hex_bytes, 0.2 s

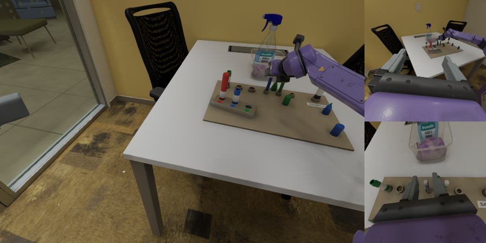R 364 304 660, 11 54 83, 99 0 -13, 36. L -227 102 189, 61 8 78, 76 20 -62, 94. Base. Camera 1126, 0 65 76, 100 0 0

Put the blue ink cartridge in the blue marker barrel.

8008008007F8804805FF8800800800800800800000800800800
